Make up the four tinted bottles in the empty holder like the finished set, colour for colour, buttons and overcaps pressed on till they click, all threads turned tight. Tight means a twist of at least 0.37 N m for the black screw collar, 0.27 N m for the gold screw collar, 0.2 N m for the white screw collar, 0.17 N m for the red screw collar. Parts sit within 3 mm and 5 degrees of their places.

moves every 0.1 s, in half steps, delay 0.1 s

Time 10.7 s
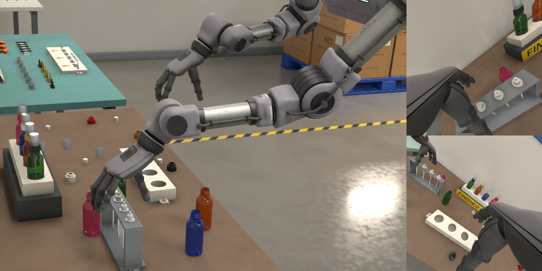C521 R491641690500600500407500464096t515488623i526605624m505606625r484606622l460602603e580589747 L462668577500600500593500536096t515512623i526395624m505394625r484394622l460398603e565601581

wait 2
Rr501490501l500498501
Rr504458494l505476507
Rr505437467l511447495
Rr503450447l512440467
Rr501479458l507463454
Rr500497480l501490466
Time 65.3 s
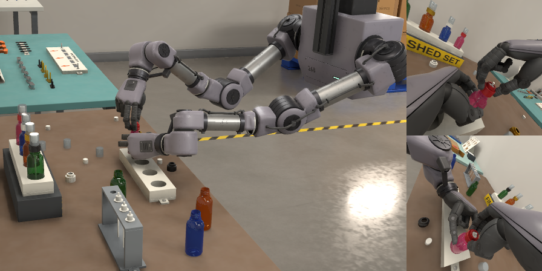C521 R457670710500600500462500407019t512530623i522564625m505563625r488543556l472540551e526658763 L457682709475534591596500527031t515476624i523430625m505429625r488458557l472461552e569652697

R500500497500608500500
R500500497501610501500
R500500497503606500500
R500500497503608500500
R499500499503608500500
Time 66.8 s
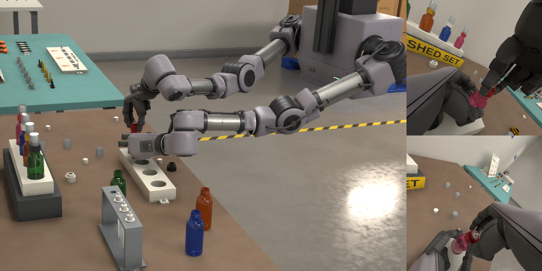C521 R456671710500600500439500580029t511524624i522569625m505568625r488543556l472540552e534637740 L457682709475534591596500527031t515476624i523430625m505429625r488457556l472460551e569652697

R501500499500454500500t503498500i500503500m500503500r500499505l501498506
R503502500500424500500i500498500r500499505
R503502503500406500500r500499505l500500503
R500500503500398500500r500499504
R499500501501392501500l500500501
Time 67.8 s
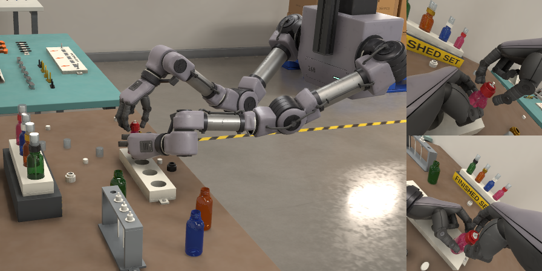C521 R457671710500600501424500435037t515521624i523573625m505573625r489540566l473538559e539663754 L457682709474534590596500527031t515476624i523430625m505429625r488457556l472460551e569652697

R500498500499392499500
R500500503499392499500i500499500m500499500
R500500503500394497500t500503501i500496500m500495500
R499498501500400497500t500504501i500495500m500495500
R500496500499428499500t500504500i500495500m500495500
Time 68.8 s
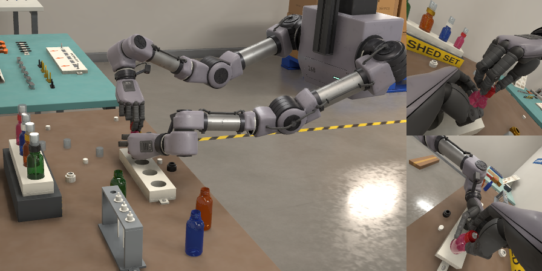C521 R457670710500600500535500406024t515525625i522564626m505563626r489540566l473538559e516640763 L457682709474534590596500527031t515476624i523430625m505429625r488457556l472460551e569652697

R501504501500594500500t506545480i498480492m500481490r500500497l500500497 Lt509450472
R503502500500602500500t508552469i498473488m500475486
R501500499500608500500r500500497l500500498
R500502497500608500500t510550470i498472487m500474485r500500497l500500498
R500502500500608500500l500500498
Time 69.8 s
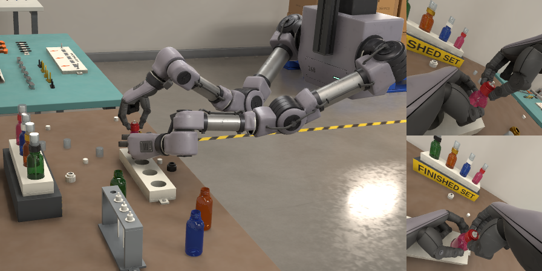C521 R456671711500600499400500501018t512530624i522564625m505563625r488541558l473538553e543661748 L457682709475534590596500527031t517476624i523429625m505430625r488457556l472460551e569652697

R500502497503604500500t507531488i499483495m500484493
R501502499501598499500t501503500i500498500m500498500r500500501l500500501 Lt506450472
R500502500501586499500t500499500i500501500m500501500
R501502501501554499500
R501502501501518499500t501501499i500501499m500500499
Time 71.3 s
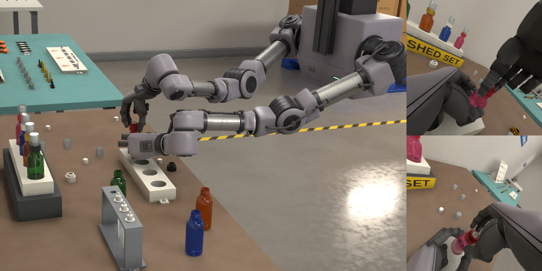C521 R456671710500600500424501565037t514521624i523573625m505573625r489540566l473538559e536643741 L457682709474534590596500527031t516476624i523429625m505430625r488457556l472460551e569652697

R501500501500398500500
R500500500500394503500
R500500500500392503500 Lt506450473
R501498501500392500500
R500498500500392500500
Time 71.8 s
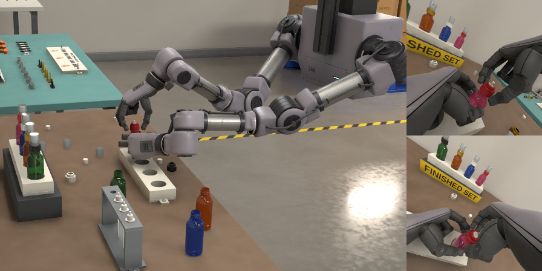C521 R457671710500600500404500473037t514521624i523572625m505573625r489540566l473538559e543661749 L457682709474534590596500527031t516476624i523430625m505430625r488457556l472460551e569652697

R497498500500390500500
R500500500500392500500
R500498500499390499500
R501498501500392497500m500499499
R500498503500396497500t501503500i500497500m500495499
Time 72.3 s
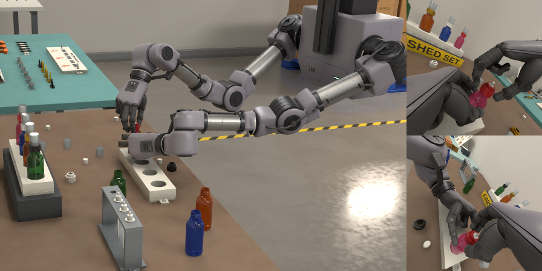C521 R457671710499600500474500403037t514521624i523572625m505573625r489540566l473538559e528659761 L457682709474534590596500527031t515476624i523430625m505430625r488457556l472460551e569652697

R499498501499400499500t501504500i500496500m500495500
R500498503499422499500i500496500
R501498501499464499500t500503500i500496500m500496500
Rt500503500i500496500m500495500
Rt500503500i500496500m500495500
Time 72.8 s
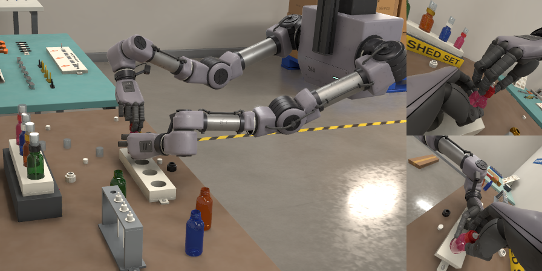C521 R457671710500600499537499407027t515525624i522567625m505566625r489540566l473538559e516641763 L457682709474534590596500527031t515476624i523430625m505429625r488457556l472460551e569652697

R499500501501522499500t500498500i500496500m500496500
R497500500501562499500t500499500i500501500m500499500
R501502499500590500500t502521494i499491497m500491496r500500499l500500499
R503502500500602500500t505541483i498481493m500482491r500500497l500500497
R500502500500608500500t507551471i498474488m500475486
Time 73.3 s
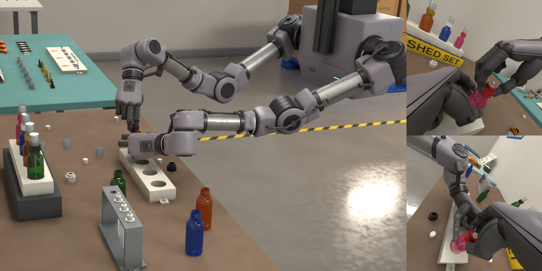C521 R457671710500600500489500401021t515527624i522564625m505562625r489540565l473538559e522653764 L457682709475534590596500527031t515476624i523430625m505429625r488457556l472460551e569652697

R499500499500610500500t507548472i498474488r500500497l500500498
R500500500500610500500t508548472i498473488m500474485r500500497l500500498
R500500500501610501500t510548472l500500498
R499502499503608500500m500473485r500500497l500500498
R499502499503610500500
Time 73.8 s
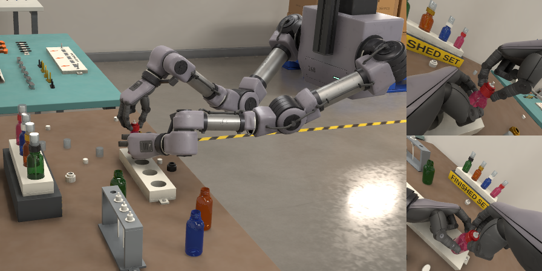C521 R457671710500600499409500459019t512529623i522563625m505563625r489540561l473538555e539663754 L457682709475534591596500527031t515476624i523429625m505429625r488457556l472460551e569652697

R500500500503608500500t512549471r500501497l500501498
R501502499503606500500
R500500497503604500500t507532487i499483494m500483492r500500499l500500499
R500500497501598499500t500506499i500497499m500497499r500499501l500499501
R500500500500588500500t499500500i500500499m500501500r500499502
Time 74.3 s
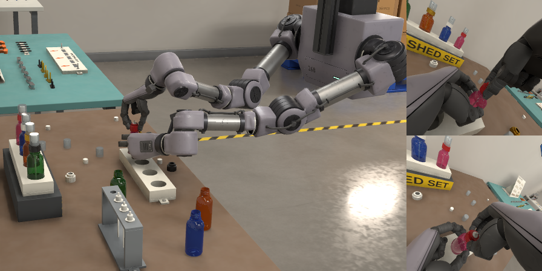C521 R456671710500600499416500555020t513528624i522564625m505563625r488541558l473538553e541652743 L457682709474534590596500527031t515476624i523430625m505430625r488457556l472460551e569652697

R500500503500556500500t499500500i500501500
R501500501501520499500t500500499m500501500
R501500501t500500499i500501500
R500500500500500500500t500497500i500503500m500503500
R500500500t502493500i501509500m500508499r500500503l500500503
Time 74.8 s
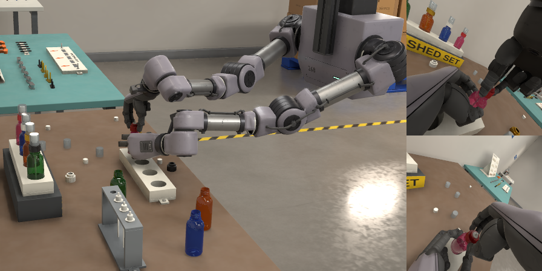C521 R456671710500600500439500580025t511526623i522566625m505565625r489540559l473538554e534638741 L457682709474534590596500527031t515476624i523430625m505429625r488457556l472460551e569652697

R500500500500496500500t503494501m500508500r500500504l500500504
R500500500500466500500t503497500i500505500m500504500r500500505l500500504
R500500500500430500500t502500500i500500501l500500503
R503502500500408500500t501501500i500498500r500500502
R501502501500400500500i500498500r500500501
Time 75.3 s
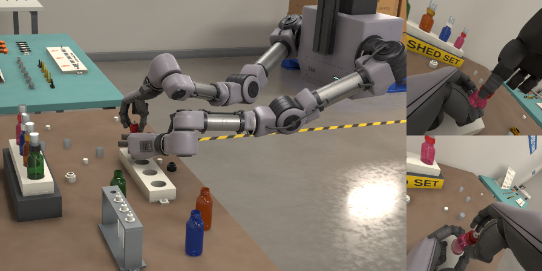C521 R456671710500600499416501554038t515520624i523574626m505573625r489540565l473537559e538647742 L457682709474534590596500527031t515476624i523430625m505429625r488457556l472460551e569652697

R500500500500396500500r500500501
R499500501501396501500
R499500501500394503500
R500500500500394500500
R500498500500394500500
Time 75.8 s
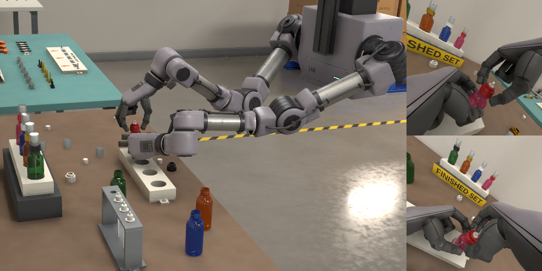C521 R456672710500600500408500460036t515521624i523572625m505572625r489540566l473537559e542662750 L457682709474534590596500527031t515476624i523430625m505429625r488457556l472460551e569652697

R500498500500396500500
R501498501499394499500
R500498500500394497500
R499500501500394497500
R499500501499398499500
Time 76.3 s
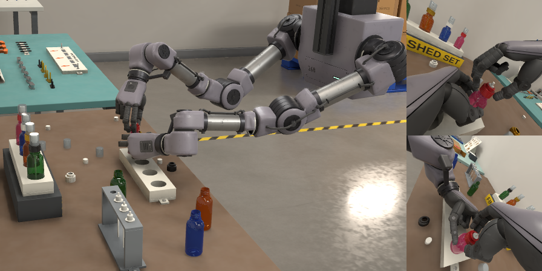C521 R457671710499600501484501401036t515521624i523572625m505572625r489540566l473537559e527658762 L457682709474534590596500527031t515476624i523430625m505429625r488457556l472460551e569652697

R500498503499426499500
R501498501499466499500
hold
R501500501
hold
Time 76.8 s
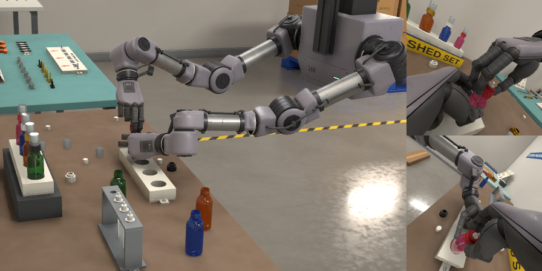C521 R457671710500600499528499404036t515521624i523572625m505572625r489540566l473537559e517645764 L457682709474534590596500527031t515476624i523430625m505429625r488457556l472460551e569652697

hold
R499500501t500501500i500498500m500498500
Rt500504500i500496500m500495500
Ri500496500
Rt500504500i500496500m500495500
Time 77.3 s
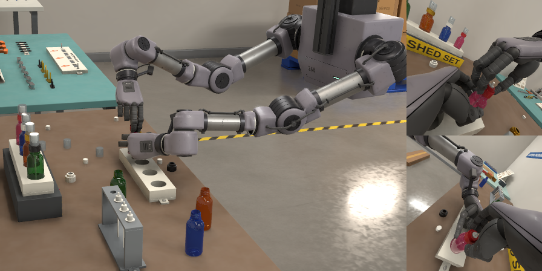C521 R456671710500600499528499404031t515523624i522569625m505569625r489540566l473537559e517644764 L457682709474534590596500527031t515476624i523430625m505429625r488457556l472460551e569652697

Rt500503500i500496500m500495500
Rt500503500i500496500m500495500
Rt500503500i500495500m500495500
R500500500500504500500t500499500i500499500m500499500
R500502500501532499500t502520494i499490497m500491496r500500499l500500499
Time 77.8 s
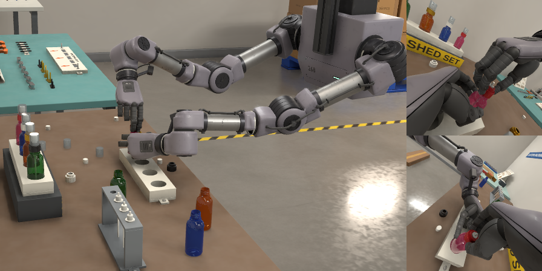C521 R456671710500600499527499404023t515525624i522565626m505563626r489540566l473537559e517644764 L457682709474534590596500527031t515476624i523430625m505429625r488457556l472460551e569652697

R500502500501562499500t505539483i498481493m500482491r500500497l500500498
R500502500500574500500t507551471i498473488m500476486l500500497
R500500500500576500500r500500497
R499500499500576500500t508549471i498471487m500474485r500500497l500500498
R499502499500576500500l500500498
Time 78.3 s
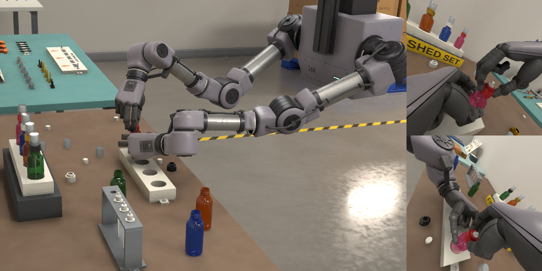C521 R456671710500600500469500405019t513529623i522564625m505563625r489540562l473537556e526657763 L457682709475534591596500527031t515476624i523429625m505429625r488457556l472460551e569652697

R500502500501574501500t510549471r500500497l500500498
R500500500501576501500
R499502499500578500500r500501497l500501498
R499500499500572500500
R499500499503544500500
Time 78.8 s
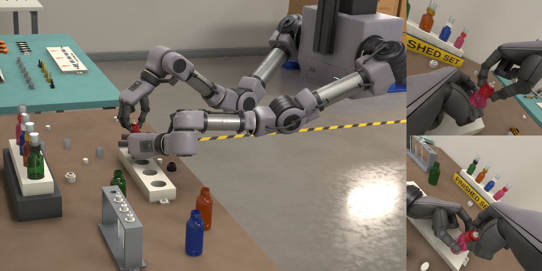C521 R456671710500600499414499449019t512529624i522563625m505562625r488541558l473538553e538663755 L457682709475534590596500527031t515476624i523429625m505429625r488457556l472460551e569652697

R499500499503516500500t511549470r500501499l500501498
R499500499501502501500
hold
R500500500500502500500t511549470r500501499l500501499
R499500499500522500500
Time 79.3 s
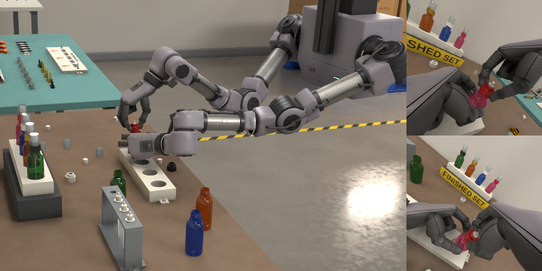C521 R456671710500600499408499461019t513529623i522564625m505562625r488542557l472539551e541663752 L457682709474534590596500527031t515476624i523429625m505429625r488457556l472460551e569652697

R499500499500542500500
R499500499500552500500
R499500499501552499500
R499500499501534499500
hold
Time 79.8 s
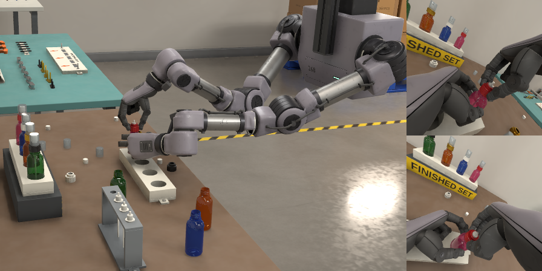C521 R456671710500600499400500499019t514529624i522564625m505562625r488543556l472540550e543660748 L457682709474534590596500527031t515476624i523429625m505429625r488457556l472460551e569652697

R500500500
hold
R499500499500502500500
R499500499500522500500
R500500500500544500500
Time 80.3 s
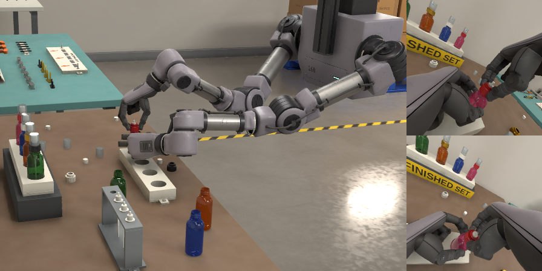C521 R456671710500600499400500504019t514529624i522564625m505562625r488543556l472540550e543659747 L457682709475534590596500527031t515476624i523429625m505429625r488457556l472460551e569652697

R499500499500554500500
R499500499501552499500t512549470
R500500500501532499500
hold
R500500500
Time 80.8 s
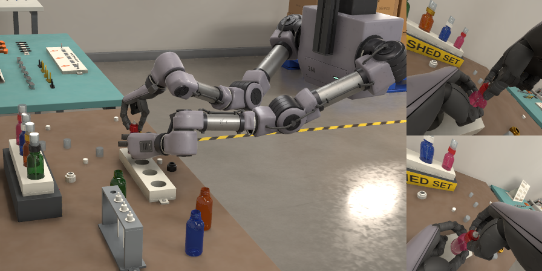C521 R456671710500600499409500541019t513529623i522563625m505562625r488543556l472540550e541653744 L457682709475534591596500527031t515476624i523429625m505429625r488457556l472460551e569652697

hold
R499500499500504500500
R500500500500520500500
R500500500501538499500
R497500500501546499500t514550469
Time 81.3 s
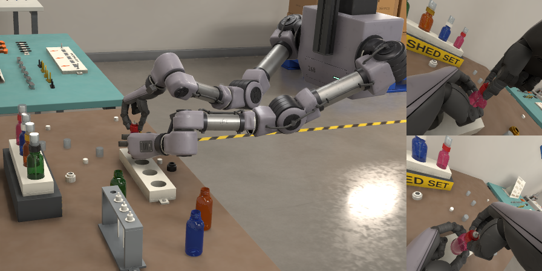C521 R456671710499600499413500550019t512529623i522563625m505562625r488543556l472540550e541652743 L457682709475534591596499527031t515476624i523429625m505429625r488457556l472460551e569652697

R497500500500544500500
R499500501500526500500
hold
hold
Rt507550470m500476487
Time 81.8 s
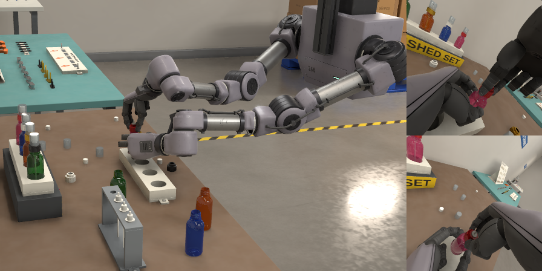C521 R456672711499600500428500569019t518528624i522564625m505561625r488543556l472540550e537644742 L457682709475534591596499527031t515475624i523429625m505429625r488457556l472460551e569652697

R499498499499506499500
R497500497499528499500
R496500496500546500500
R496500499500536500500
hold
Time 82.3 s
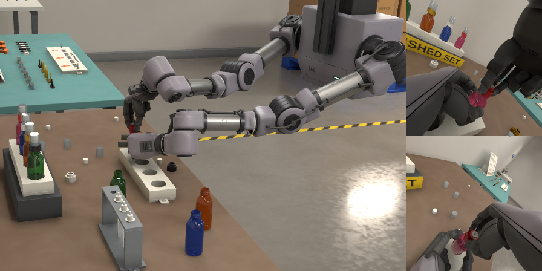C521 R456671710499600500445499583019t515529624i522564625m505562625r488543556l472540550e534636740 L457682708475534590596499527031t515475624i523429625m505429625r488457556l472460551e569652697

Rm500475485
hold
Rt508541480i498478491m500480489 Lt505461484i498523493m500523491
Rt503515496i499492498m500493497 Lt502485497i499508499m500508498
Rt500499500i500501500m500500501 Lt499500500i500501500m500501500
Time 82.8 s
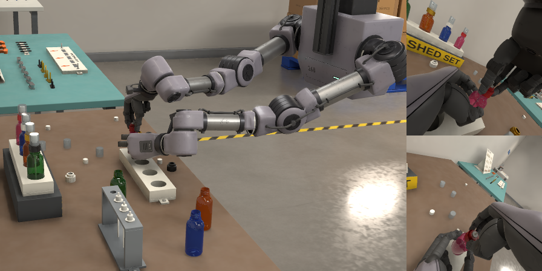C521 R456671710499600500447500585019t514529624i522564625m505562625r488543556l472540550e533632740 L457682708475534591596499527033t516476624i523428625m505428626r488457556l472460551e569652697

Rm500501500 Lt499500500i500500499m500500499
Rt501500500i500501500 Lt499500499i500500499m500500499
Rm500501500 Lt500500499
Rt501499500i500503500m500503500 Lt500502499i500498500m500498500
Rt501495500i501507500m500507500r500499503l500499503 Lt500507500i501494500m500495500r500501503l500501502
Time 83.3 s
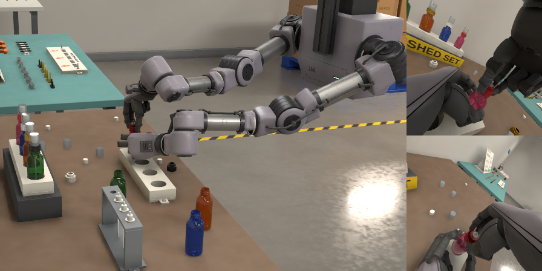C521 R456671710499600500447500585024t514525624i522566626m505564626r488543556l472540550e532632740 L457682709475534590596500527038t515478624i523425625m505426625r488457556l472460551e569652697

Rt501492499i501510499m500511499r500498506l500499504 Lt500511500i501490500m500490500r500502506l500501504
Rt501493500i501509500r500497507l500499505 Lt500507501i501493500m500494500r500503507l500501505
Ri500504500m500505500r500499506l500499505 Lt500502501i500498500m500498500r500501506l500501505
Rt500499500r500500504l500499504 Li500502500m500502500r500500504l500501504
Rt500501500i500499500l500499503 Li500503500m500503500l500501503
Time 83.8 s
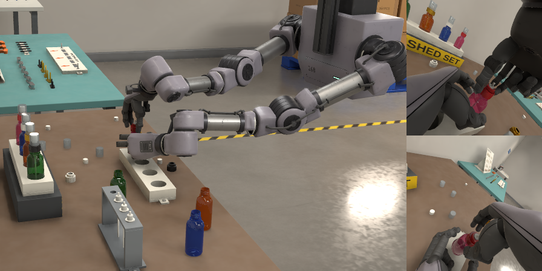C521 R456671710500600500447500585044t515517624i523577625m505575625r489540564l473538557e532632740 L457682709474534590596500527055t515487624i524417625m505418625r489460564l473462557e569652697

R503500500 Li500503500
R504500498500496500500r500500501l500500501 Lt500498500i500501500r500500501
R503500497500472500500l500500501 Lt500495500i500504500m500504500l500500501
R500500497500446500500 Li500505500m500505500
R501502501500432500500 Lt500496500m500505500
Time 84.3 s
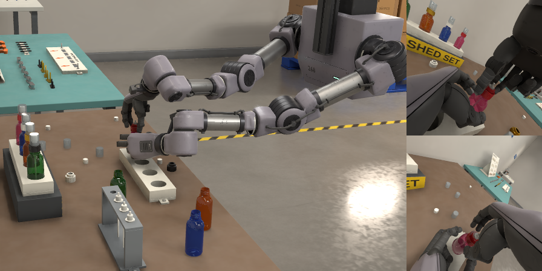C521 R456671710500600499436500576042t515518624i523576625m505576625r489540566l473538559e534637740 L457682709474534590596500527047t515484625i523421625m505422625r489460566l473462559e569652697

R501500501500418500500 Lt500496500i500505500m500505500
R501500501500408500500 Lt500496500i500505500m500505500
R501500501501402501500 Lt499496500m500505500
R501500501501400501500 Lt500501500i500504500m500500499
R500500500500398500500 Lt500498499i500501500m500502499
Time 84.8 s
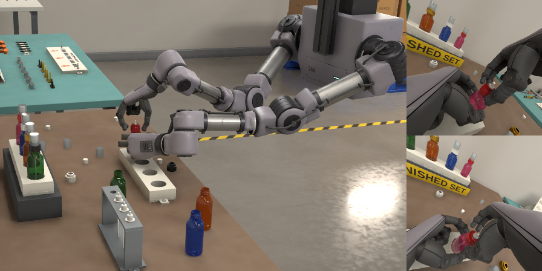C521 R457672710500600500400500503042t515518624i523576625m505576625r489540566l473538560e543658746 L457682709475534590596500527037t515480625i523428625m505428626r489460566l473462560e569652697

R499498501500400500500 Lt502477494i499509498m500511496r500500498l500500498
R499498501499398501500 Lt504457483i498519494m500521492r500500497
R500500500500400500500t500501500i500498500m500498500 Lt507447472i498527490m500527487l500500497
R500498500500398500500i500499500m500499500 Lt507448473r500500497
R499498501499406499500t501514498i499493499m500493498r500500499l500500499 Li498528490m500528487r500500497l500500498
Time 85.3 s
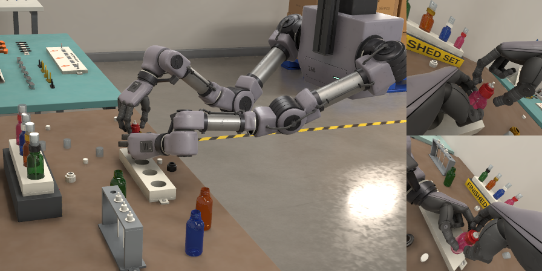C521 R457672710499600501440500420041t515519624i523575625m505575625r489540566l473538560e535663757 L457682709474534590596500527033t515477624i523429625m505429625r489460563l473462557e569652697

R500498503499442499500t500500501i500498500m500499500r500499500l500499500 Ll500500498
R500498503500478497500t500503500i500498500m500498500l500499500 Lr500500497l500500498
Rt499496501i500501500m500501501r500500501l500500501
Ri500501500l500501500 Lr500499497l500499498
hold
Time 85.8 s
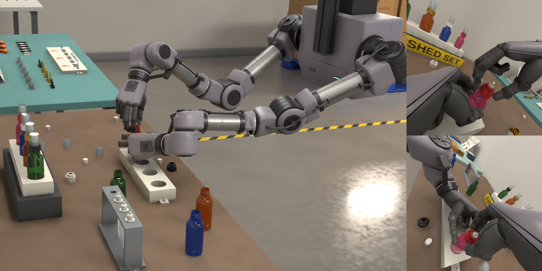C521 R457671710500600500472500404035t515522624i523572625m505572625r489540566l473537560e527659763 L457682709474534590596500527033t515477624i523429625m505429625r488459558l473462554e569652697

Rt500499500
Rt500502500i500499500m500498500 Lr500499498l500499498
Rt500506500i500496500m500495500
R499500499i500496500
Rt500505500i500496500m500495500
Rt500499500i500496500m500495500
Rt500499500i500496500m500495500
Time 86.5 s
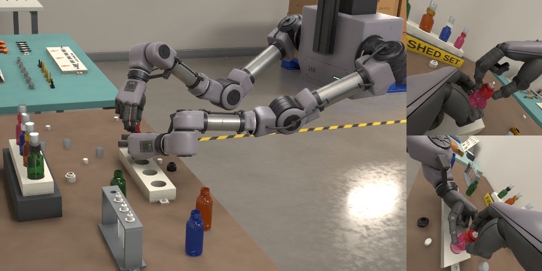C521 R456671710500600500472500404026t515526625i522568625m505566625r489540567l473538559e527658763 L457682709474534590596500527033t515477624i523429625m505429625r488458556l472460551e569652697

Ri500495500m500495500
Ri500495500m500499500
Rt501512497i500496499m500496498r500500499
Rt503534488i499487495m500486493r500500497l500500498
Rt506548475i498478490m500478488
Rt505540482i498480492m500482491r500500497l500500497
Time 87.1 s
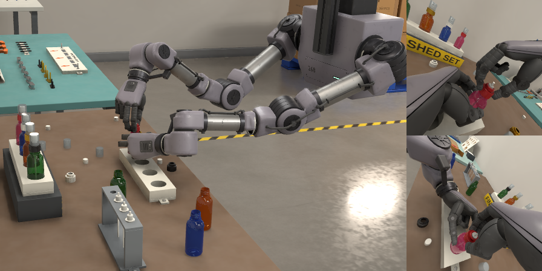C521 R457671710500600500472500404021t515527624i522564625m505562625r489540565l473538559e527658762 L457682709474534590596500527033t515477624i523429625m505429625r488458556l472460551e569652697

Rt505539481m500480490r500500497
Rt505543477i498477490m500478488r500500497l500500498
Rt506547472i498474488m500476486r500500497l500500498
Rt505543477i498477490m500478488r500500497l500500498
Rt507547473i498474488m500475486l500501498
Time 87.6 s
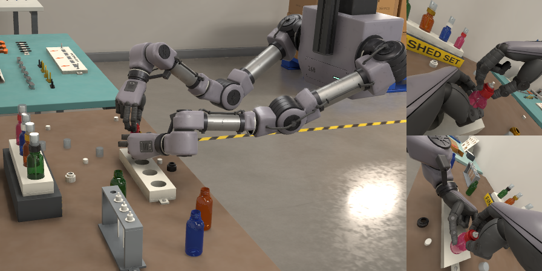C521 R457671710500600500471500404019t515529624i522564625m505562625r489540560l473538555e527658763 L457682709474534590596500527033t515477624i523429625m505429625r488458556l472460551e569652697

Rt507549471i498473488m500474485r500501497l500501498
R500500500500504500500l500501498
R500500500500520500500l500501498
R500500500500540500500r500501499
R500500500500548500500
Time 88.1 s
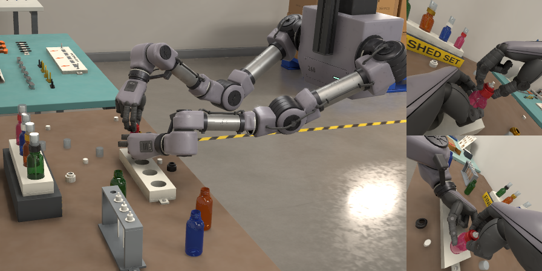C521 R456671710500600500465500406019t513529624i522564625m505562625r488541557l472539552e528659762 L457682709474534590596500527033t515477624i523429625m505429625r488458556l472460551e569652697

R500500500500546500500t510545475i498476489m500476486r500502499l500501499
R497500500500530500500t514549471i498475488m500473484
hold
hold
R499500501t517549470
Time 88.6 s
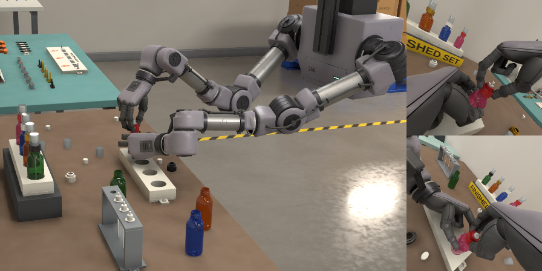C521 R457671710500600499438499421018t508529623i522562624m505563625r488543555l472540551e534662758 L457682709475534591596499527033t515476624i523428625m505428625r488458556l472460551e569652697

R499500501501508501500
R499500501503536500500
R499500501501562499500t518550470
R500500500500546500500 Li498530488r500499500l500499499
R499500501501520501500t522550469i498478490
